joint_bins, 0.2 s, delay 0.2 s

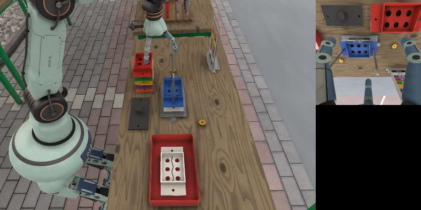R joints -39 7 93 -8 70 -18, 360 273 259, 1 0 -100, 50 86 0, 142, tips 0 -82 147, 71 41 147, -70 41 146. Torso joints 157. Base. Camera 406 -568 823, -5 68 -73, 100 1 -5

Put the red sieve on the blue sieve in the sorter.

110 133 132 126 122 146 255 128 128 128 128 128 128 128 128 128 128 128 128 128
